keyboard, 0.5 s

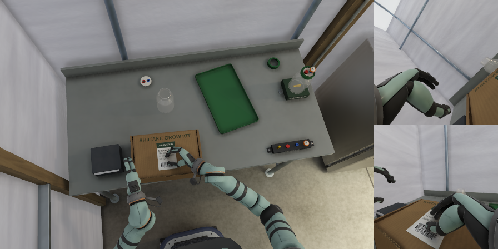R -30 1160 278, -82 57 -6, -25 -27 93, 16, tips 13 25 104, 18 54 105, 3 54 105. L -170 1096 236, -27 61 75, 20 79 -58, 49, tips 13 -8 104, 18 -70 106, 3 -70 105. Base. Camera 1283, 3 94 35, 100 -4 0

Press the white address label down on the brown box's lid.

R> d18 f9 w2 L> r1 s1 x1
